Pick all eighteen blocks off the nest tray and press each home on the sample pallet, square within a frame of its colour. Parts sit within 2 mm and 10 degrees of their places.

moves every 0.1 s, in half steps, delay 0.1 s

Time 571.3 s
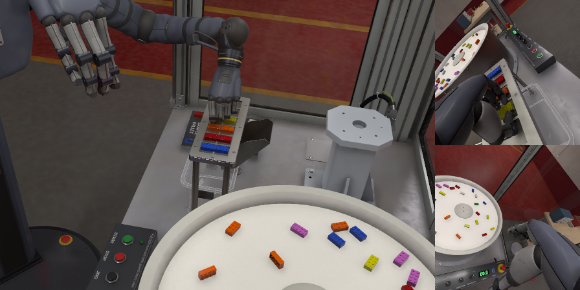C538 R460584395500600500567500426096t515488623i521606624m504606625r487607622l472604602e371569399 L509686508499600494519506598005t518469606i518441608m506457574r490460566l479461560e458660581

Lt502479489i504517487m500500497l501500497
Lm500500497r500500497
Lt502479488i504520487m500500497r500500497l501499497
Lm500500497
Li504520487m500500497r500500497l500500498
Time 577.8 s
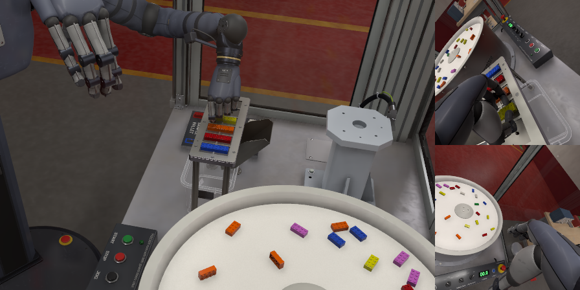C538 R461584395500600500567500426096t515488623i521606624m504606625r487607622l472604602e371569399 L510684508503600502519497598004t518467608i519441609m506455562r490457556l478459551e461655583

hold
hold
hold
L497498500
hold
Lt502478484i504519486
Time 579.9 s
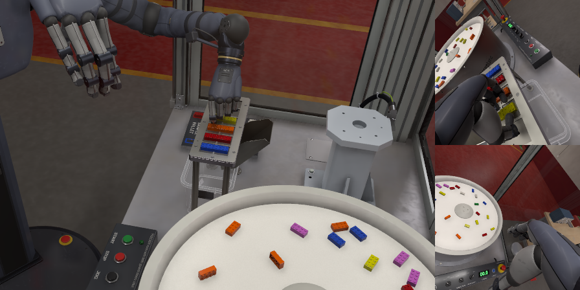C538 R461584395500600500567500426096t515488623i521606624m504606625r487607622l472604602e371569399 L510684508501600503519497598011t517472607i518435608m506457569r490460560l478460554e462655582

Lt500499500m500499504r500500504l500500503
L497502500l500500502
L497504500499500501500l500500502
L499508501490500502500r500500501
L500512503483500504500
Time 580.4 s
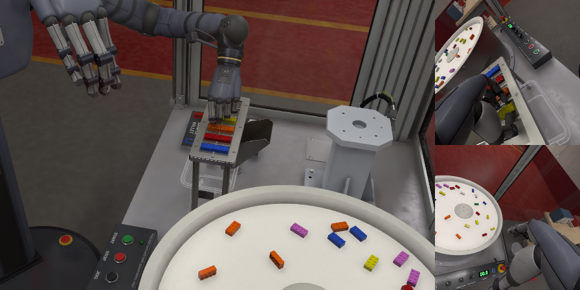C538 R461584395500600500567500426096t515488623i521606624m504606625r487607622l472604602e371569399 L509685508501600502519498598010t517471607i518435608m506456574r490460565l478460559e462655582

L500510503486500504500
L500508503
L501508501
hold
hold
hold
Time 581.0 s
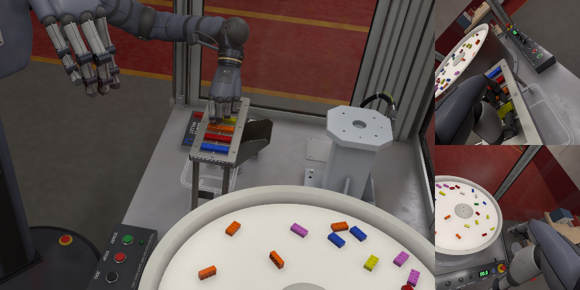C538 R460584395500600500567500426096t515488623i521606624m504606625r487607622l472604602e371569399 L509686508499600493519507598010t517471607i518435607m506456574r490460566l478460559e459658582

Lt500495500i500505501
Li500505500
hold
Lt500502499i501506499
Li500505500
Lt501499498i501503498
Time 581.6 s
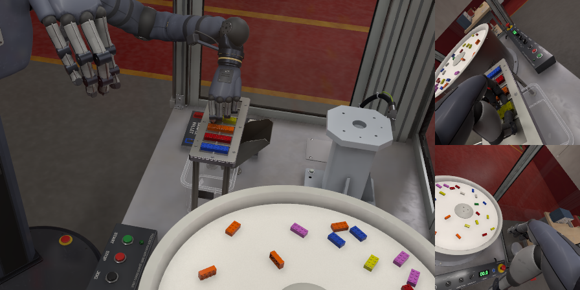C538 R460584395500600500567500426096t515488623i521606624m504606625r487607622l472604602e371569399 L509686508499600494519507598005t517468606i518440608m506456574r490460566l478460559e459658582

Lt501489495i502509494m500500498r500500498l501500498
Lt502480490i503515489m500500497r500500497
Lt502480489i504517489m500500497l501500497
Lt502479488i504520488m500500497r500500497
Lm500500497r500500497l500500498
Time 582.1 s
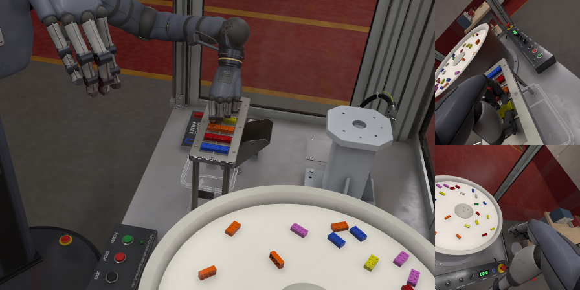C538 R460584395500600500567500426096t515488623i521606624m504606625r487607622l472604602e371569399 L510686508499600493519507598004t518467606i518440607m507456571r490460563l479460557e459658582

L500506500m500500497r500500497l500500498
Lm500500497r500500497l500500498
hold
L500506500503500500500i505520486m500500497r500499497l500499498
L500504500506500500500
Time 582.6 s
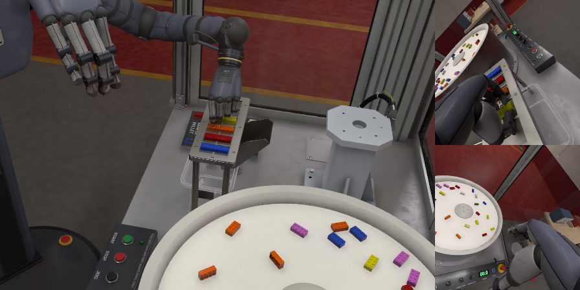C538 R460584395500600500567500426096t515488623i521606624m504606625r487607622l472604602e371569399 L509686508499600494519506598004t518467606i518440608m507456566r490460559l479460554e459658582

L501504499507500501500m500500497l500499498
L505500497509500505500m500499498r499499499
L504500498507500501500
L496504499507500490500
L496504499507500490500r500499499l500499499
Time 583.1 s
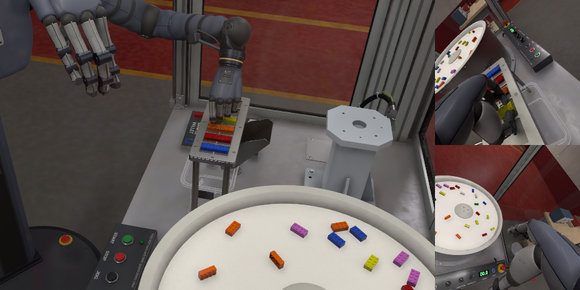C538 R460584395500600500567500426096t515488623i521606624m504606625r487607622l472604602e371569399 L509686508499600498519502598004t518467607i518441608m507455563r490458557l478459551e461656582

L504500498507500504500
L504500498507500507500
L496502499505498494500
hold
L504500498504500504500
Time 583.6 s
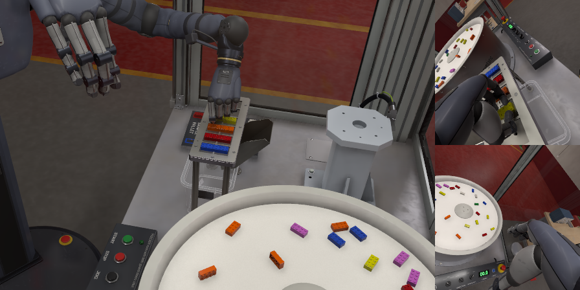C538 R461584395500600500567500426096t515488623i521606624m504606625r487607622l472604602e371569399 L509685508502600501518498598004t518467607i518441608m507455563r490458556l478458551e461656582

L504500498
L496502499501500493500
L496502499500500492500
L504498498503500505500
hold
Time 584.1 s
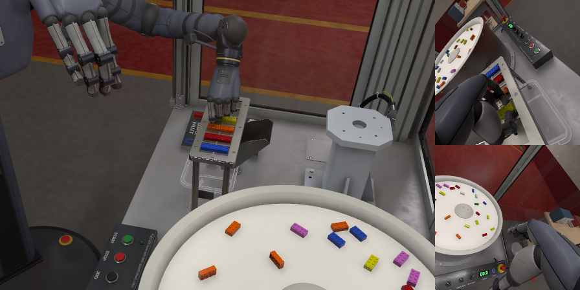C538 R461584395500600500567500426096t515488623i521606624m504606625r487607622l472604602e371569399 L509685508501600501519498598004t518467607i518441608m507455563r490458556l478458551e461656583

L496500499501500493500
L494500500500500492500
L504496498503500505500
L504496498
L494500500500498494500
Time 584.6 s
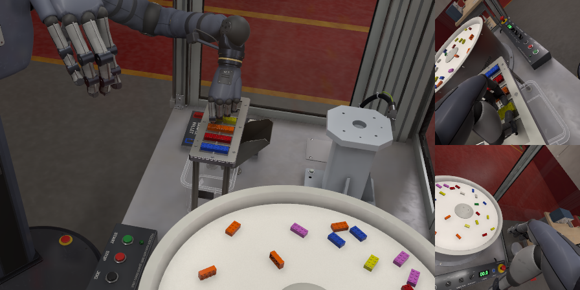C538 R461584395500600500567500426096t515488623i521606624m504606625r487607622l472604602e371569399 L510685508498600503519497598004t518467607i518441608m507455563r490458556l478458551e462655582

L494500500
L504496498502500504500
L504496498
L494498500500500494500
L494498500
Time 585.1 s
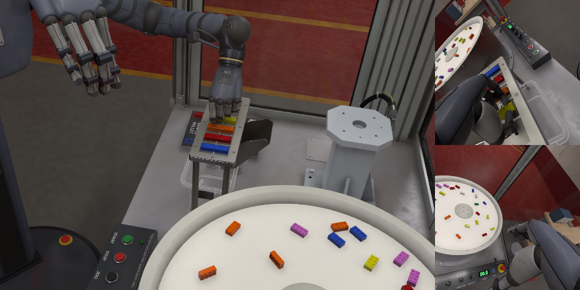C538 R461584395500600500567500426096t515488623i521606624m504606625r487607622l472604602e371569399 L510685508499600503519497598004t518467607i518441608m507455563r490458556l478458551e463654582

L503494500500500506500
L504494498502500507500
L494498500500500494500t502480487i504517488r500499500
Lt502478485i505519486
L503494500500500506500
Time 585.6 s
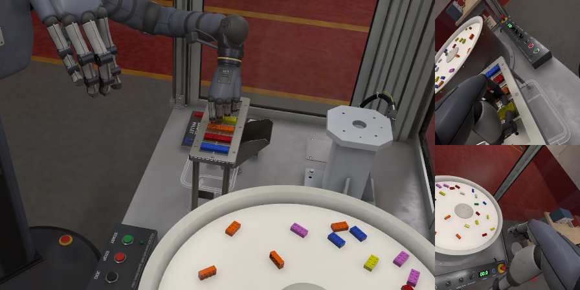C538 R461584395500600500567500426096t515488623i521606624m504606625r487607622l472604602e371569399 L509685508502600503519497598004t518467607i518441608m507455563r490457556l478458551e462654583

Le515486498
L494498500498500493500t502478485
hold
L503494500500500506500
hold
